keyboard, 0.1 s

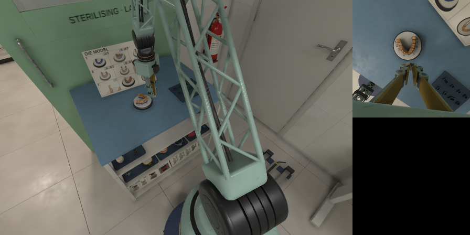R -149 666 759, 1 100 0, 40 -1 91, 10. Base. Camera 761, 0 77 64, 100 0 0

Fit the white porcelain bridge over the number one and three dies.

> a22 f1 s5 q6 x10
